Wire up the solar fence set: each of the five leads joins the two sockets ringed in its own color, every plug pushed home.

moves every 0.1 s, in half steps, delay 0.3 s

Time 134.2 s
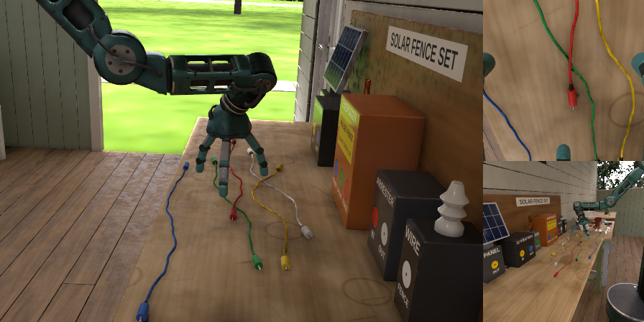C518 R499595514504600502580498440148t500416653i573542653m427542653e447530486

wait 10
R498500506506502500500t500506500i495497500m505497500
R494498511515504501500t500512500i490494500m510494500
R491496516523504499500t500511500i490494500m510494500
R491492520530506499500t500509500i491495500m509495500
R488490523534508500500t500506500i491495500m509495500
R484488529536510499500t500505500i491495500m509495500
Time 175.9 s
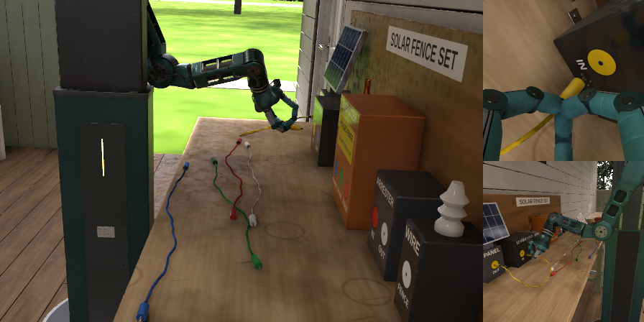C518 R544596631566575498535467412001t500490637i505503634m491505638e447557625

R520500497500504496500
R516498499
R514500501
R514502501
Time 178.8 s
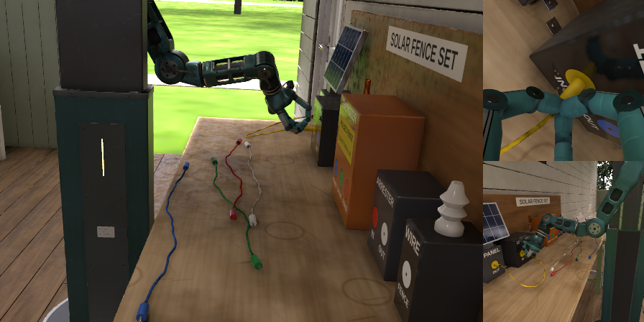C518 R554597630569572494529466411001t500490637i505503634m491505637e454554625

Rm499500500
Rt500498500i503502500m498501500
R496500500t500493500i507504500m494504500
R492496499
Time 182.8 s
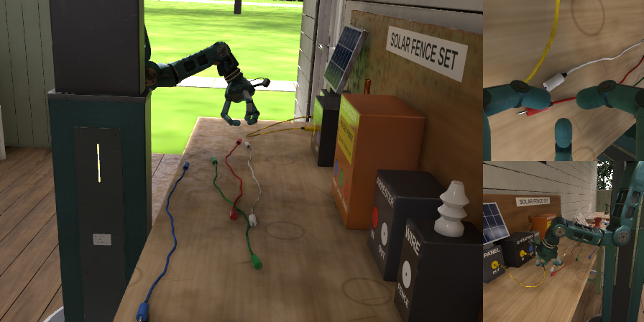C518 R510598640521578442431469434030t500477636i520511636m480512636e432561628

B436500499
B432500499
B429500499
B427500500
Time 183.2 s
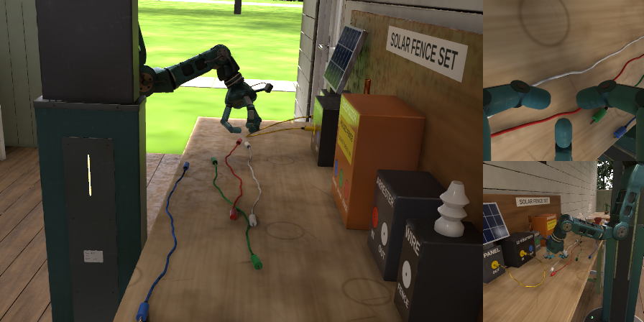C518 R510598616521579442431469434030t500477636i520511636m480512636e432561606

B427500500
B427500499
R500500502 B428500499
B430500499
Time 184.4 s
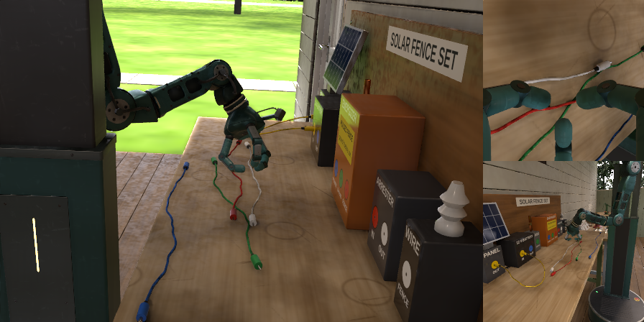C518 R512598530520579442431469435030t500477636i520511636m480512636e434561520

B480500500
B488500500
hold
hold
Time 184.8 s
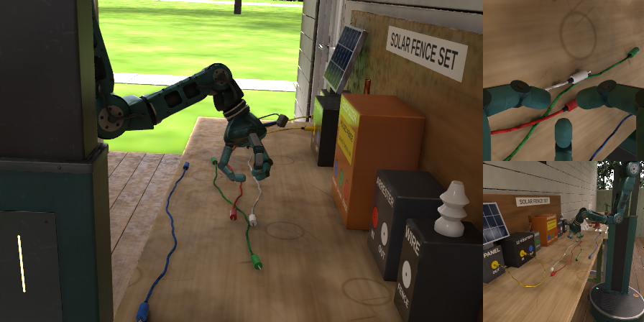C518 R512598516520579442431469435030t500477636i520511636m480512636e434561504

hold
hold
hold
hold
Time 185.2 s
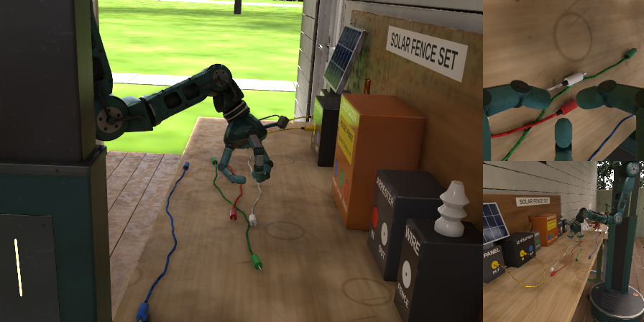C518 R512598514520579442431469435030t500477636i520511636m480512636e434561501

R503508484500502500500t500496500i503502500m497502500
R506516470500504500500t500494500i505503500m495503500
R506524454500506500500
R507528442500506500500
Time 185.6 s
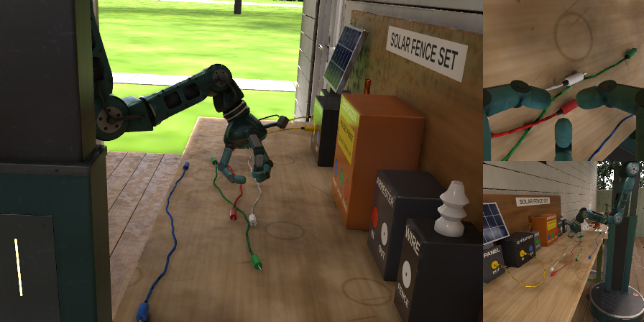C518 R512598514520579442431469435030t500477636i520512636m480512636e434561501

R506534434500508500500
R504538434500508500500
R501536444500506500500
R498530456500504500500
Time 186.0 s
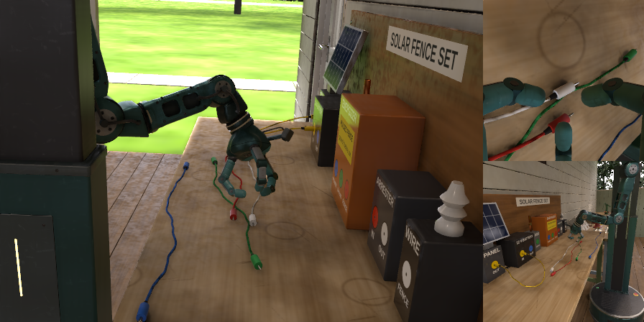C518 R513603504517579441428469438041t500471636i525514636m475514636e432561498

R498524470
R499518482
R500512492
R500510500
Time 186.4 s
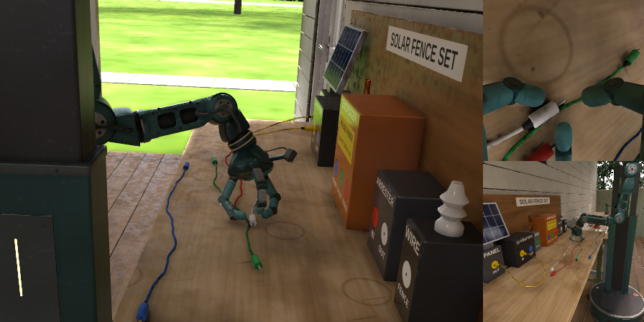C518 R513610492514579440425469441041t500471636i525514636m475514636e430562495

R499506512
R497504522
R494504530t500499501
R494504532
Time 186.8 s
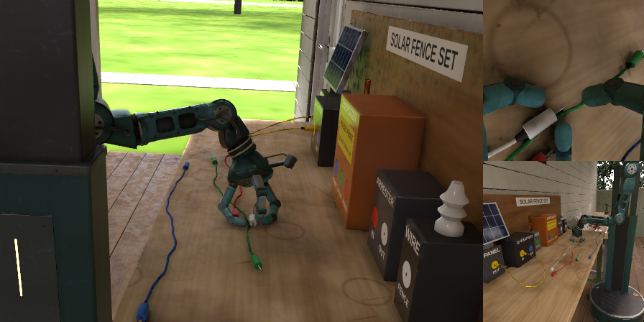C518 R514613491515579440425469441041t500472636i525514636m475514636e429562494

R496504532
R496504530t500502501i498499500m502499500
R497508520t500504500i496498500m504498500
R498512508t500504500
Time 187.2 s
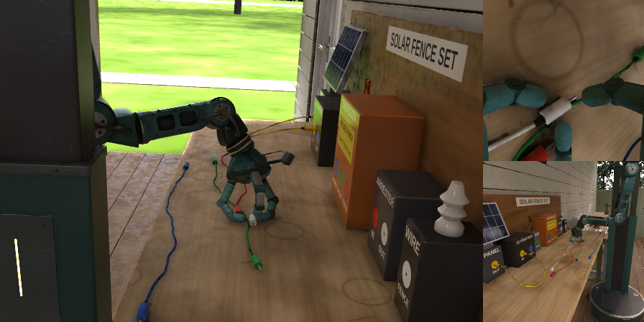C518 R513613496515579440425470441040t500473636i525514636m475514636e430562495

R496514502t500503500i496498500m504498500
R496512500500502502500t500503501i496498500m504498501
Ri496498500
Rt500503501i496498500m503498501
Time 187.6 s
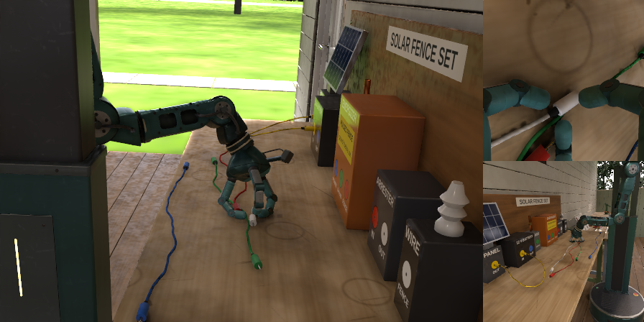C518 R513613500515579441425470441033t500477636i522512636m478513636e431562496

Rt500503500i496498500m504498500
Rt500504500i496498500m504498500
Rt500504500i496497500m504498500
Rt500504500i496497500m504498500
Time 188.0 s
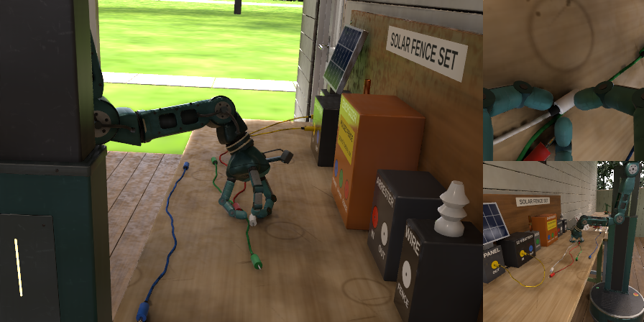C518 R513613500515579441425470441025t500480637i517510636m482511636e431562497

Rt500504500i496497500
Rt500504500i496497500m503498501
Rt500499500i499500500m503498501
Rt500500499m499500500
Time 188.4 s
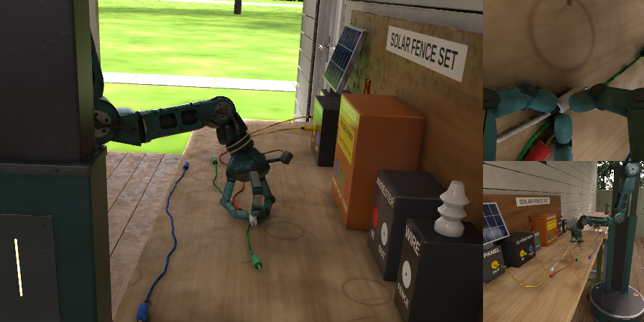C518 R512613500514579441425470441015t500484636i513507637m486508636e431562497

Rt500504497i494497496m504498497
hold
hold
hold
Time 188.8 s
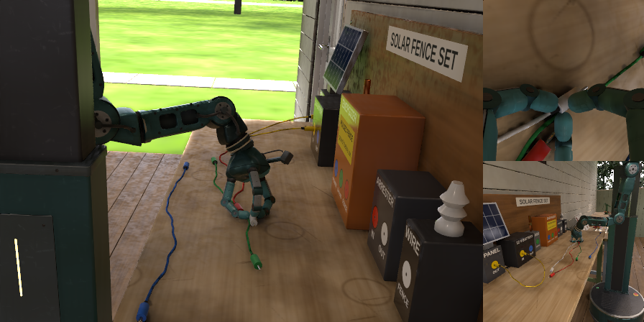C518 R512613500514579441425470441013t500485636i512507637m487507636e431562497

R498504498i498499500
R498500498
R500492498
R500482498
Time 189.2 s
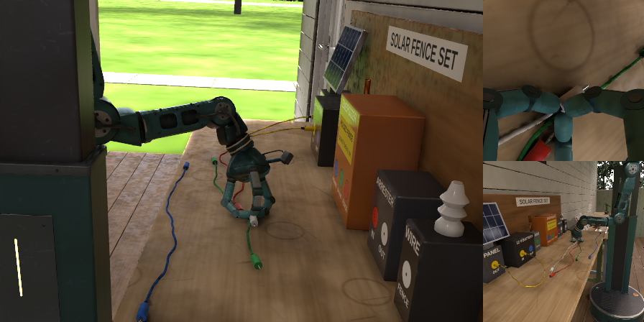C518 R512613500514579440425470441008t500487636i509505633m488507635e431562497

R500466500t500504498i497498499m503498499
R498456500
R500450502t500505497i497498498m505497497
R500448500t500505497i497498498m506497496
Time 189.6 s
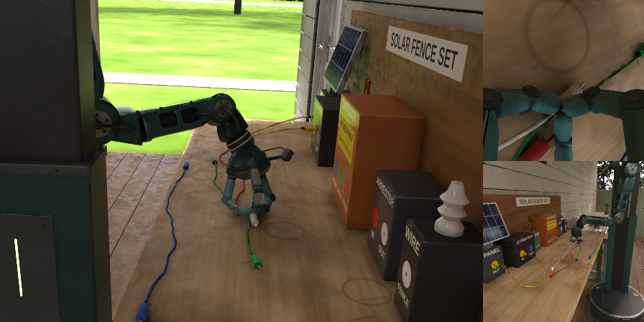C518 R512611500514579440425469442007t500487636i508505634m489506634e431562496

R500456500t500505497i496498498m507496496
R500468500
R500482500t500506497i495497498m508495495
Rt500507496i495497497m509495494
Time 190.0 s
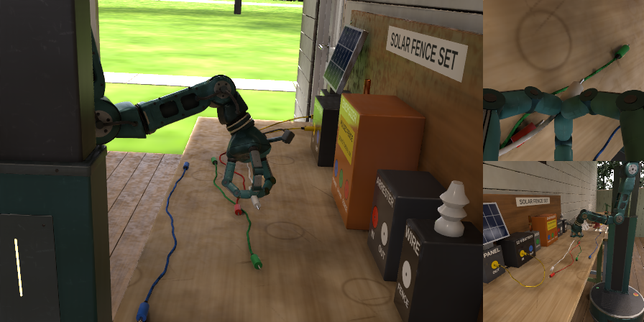C518 R512600500514579441425470441003t500489635i505503632m490506635e431562497

Rt500508495i494496496m510494493
Rt500509494i493496495m511494492
Ri492495494m512493491 B499500499
B491500494
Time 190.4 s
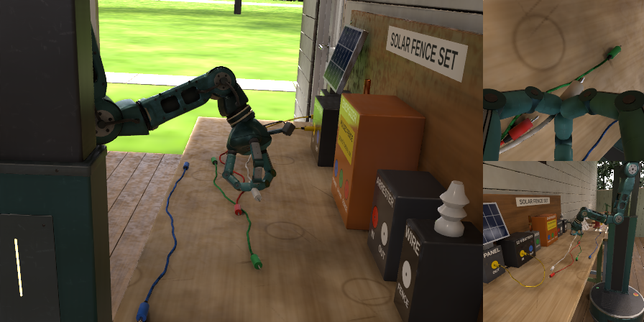C518 R512597500514579440425469442002t500489636i505503633m490506636e432561497

Rt500511492i491495493m513493489 B478500486
B469501480
Rt500512492i490494492m514492488 B472501481
B485500490
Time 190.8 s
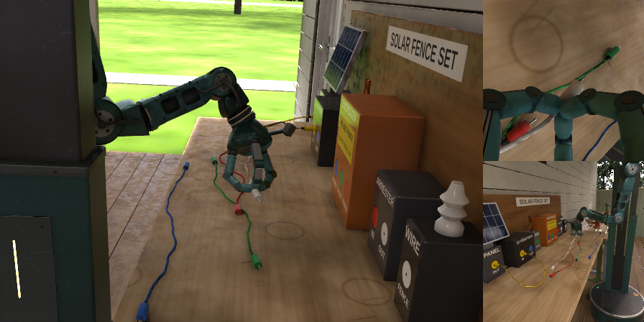C518 R512597497514579440424469442002t500489636i505503633m490506636e432561496

Rt500512491i489493491m515491487 B497500493
R500502516 B503500483
B503500467
B503500452
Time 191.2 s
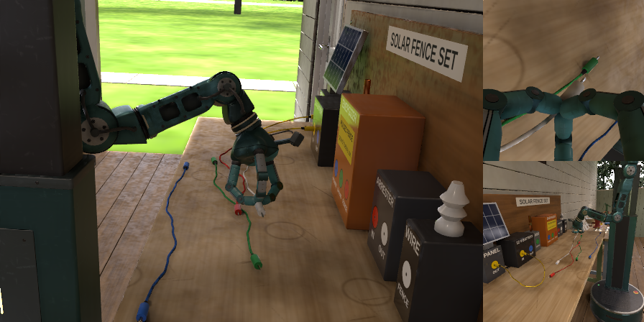C518 R514597481511580440422470445001t500490637i504503633m490506637e433561485

R501500488 B502500441
B502500433
B503500427
B504500424
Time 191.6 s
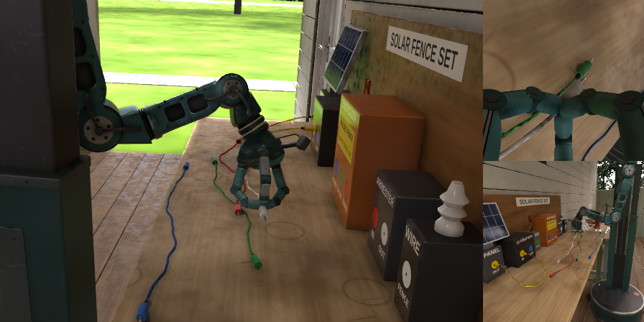C518 R516597475505579438417469454001t500490637i504502633m490506637e436561484

B504500423
R500500500 B503500425
B503500429
B503500436
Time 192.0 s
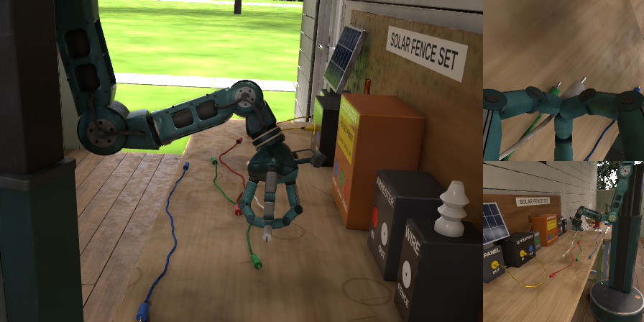C518 R517597454491579439409469473001t500490637i504502633m490506637e441561481

B502500446
R500498504 B502500458
Rt500513491 B501500471
B501500485
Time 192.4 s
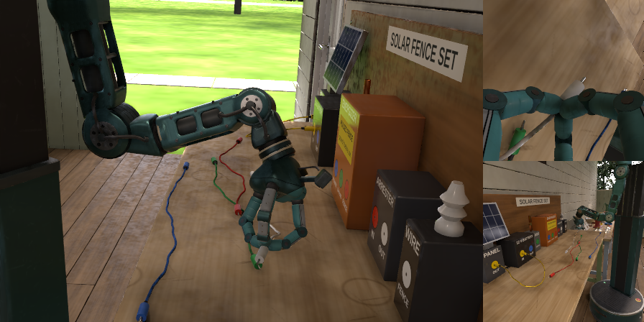C518 R514598435479579442405469492001t500490637i504502633m490506637e445561477

R500500500
Rt500513490m516491486
hold
hold
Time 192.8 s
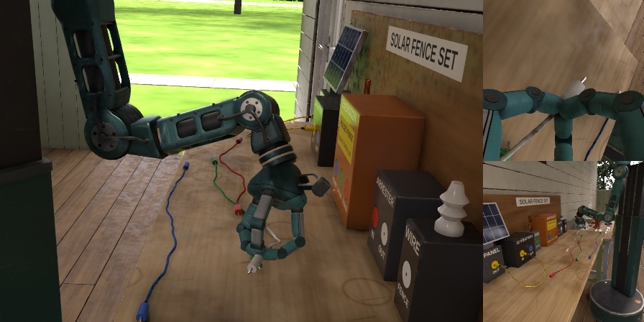C518 R512597429475579444405469499001t500490637i504502633m490506637e446561475

hold
hold
hold
R503498498498494501500
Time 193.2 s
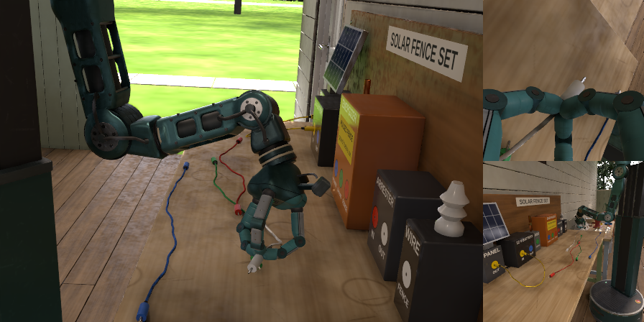C518 R512597429475579444405469499001t500490637i504502633m490506637e446561475

R509494496495486503500
R515492494493478504500
R519490492492472506500
R520490491492466506500
R524490489492464506500
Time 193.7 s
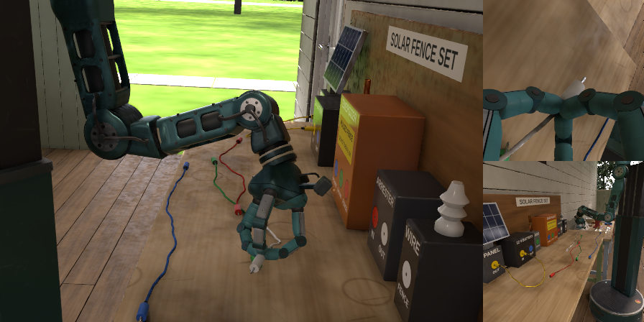C518 R513597428477578441405468495001t500490637i504502633m490506637e446561475

R527488489493462504500
R526488492493462504500
R526490492495462503500
R525492490496462505500
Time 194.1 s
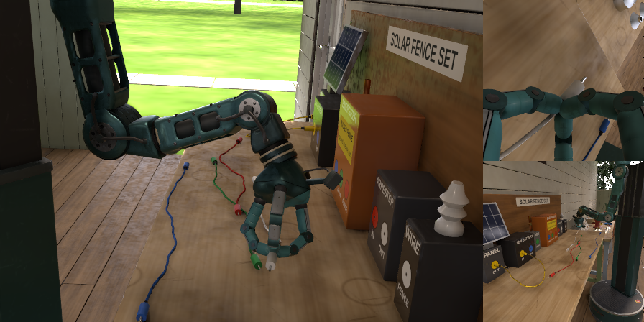C518 R517595426489573433410463475001t500490637i504502633m490506637e446562475

R525492490498462504500
R525492490498462501500
R523494492498462501500
R522496493499462503500
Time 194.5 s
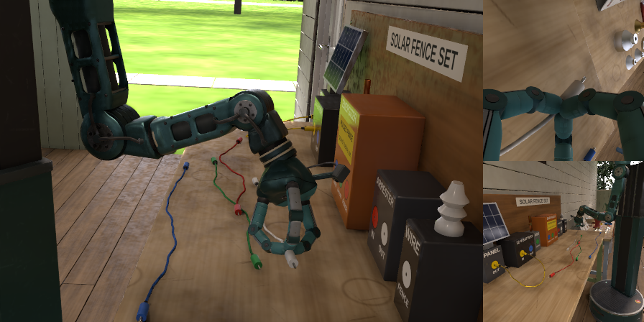C518 R523593424506570429422459453001t500490637i504502633m490506637e445562475

R522496493499460503500
R523496492498460501500
R520498491500462500500
R519500492501462502500
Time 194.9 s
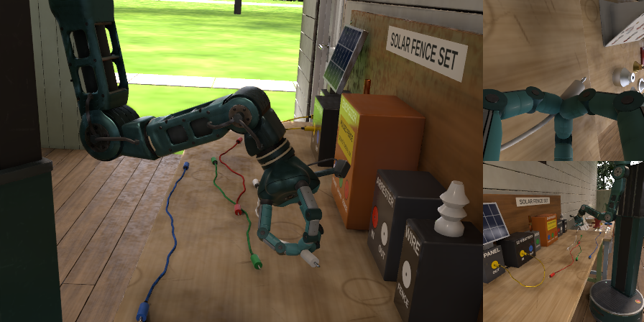C518 R529591423524570433438457434001t500490637i504502633m490506637e445562473

R519502492501462502500
R517502493503462501500
R514504493503462501500
R513504491503460501500
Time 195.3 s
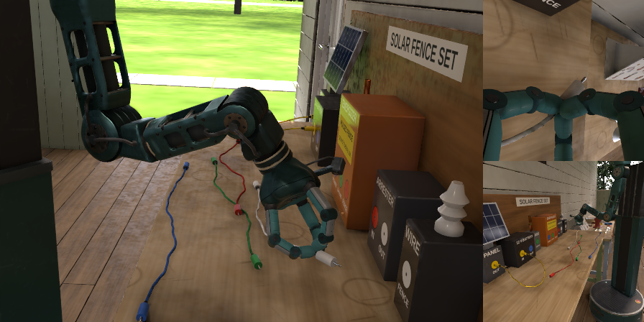C518 R534591421541570442460457419001t500490637i504502633m490506637e447561470

R512504492503460501500
R510504493506462501500t500514489i487493489m517490485
R508504494506464501500t500513490i488493490m516491486
R506504494506462501500t500514489m517490485
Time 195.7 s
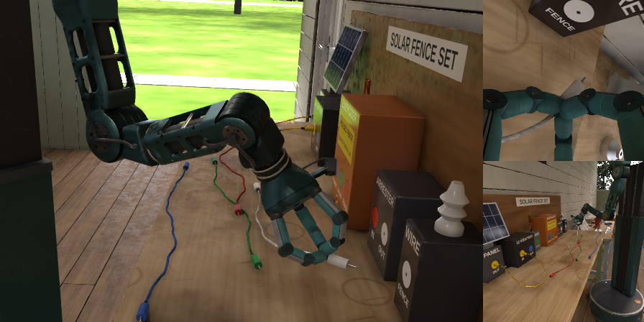C518 R538592420556571457484458411001t500490637i504502633m490506637e450560466

R504504495507462503500t500513490m516491486
R507504496508464504500
R518508495508468504500
R533514495505476504500
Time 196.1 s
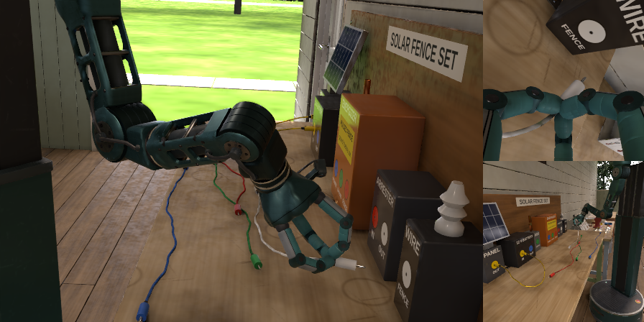C518 R540593419565573477510461408001t500490637i504502633m490506637e455557459

R537516497502486503500
R533514502501494502500t500514489i487493489m517490485
R518508502t500513490i488493490m516491486
hold
